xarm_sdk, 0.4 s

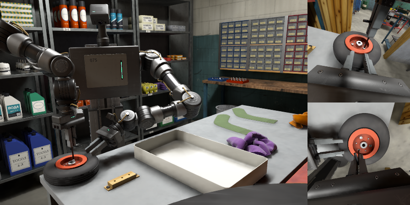R 486 -191 112, 0 0 -100, 65 -76 0, 4. L 476 -123 64, 42 -82 -39, -89 -45 0, 28. Base. Camera 1403 -138 460, -93 28 -23, 30 95 -3
right.set_servo_cartesian([486.0, -190.5, 111.9, -180.0, -0.2, 40.8])
right.set_gripper_position(33)
left.set_servo_cartesian([476.0, -122.8, 64.4, -179.8, -67.2, -63.3])
left.set_gripper_position(219)
base.move(0.0, 0.0, 0.0)

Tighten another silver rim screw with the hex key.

right.set_servo_cartesian([487.4, -192.3, 110.9, -180.0, -0.2, 92.9])
right.set_gripper_position(0)
left.set_servo_cartesian([476.5, -122.7, 57.5, -179.3, -66.1, -63.7])
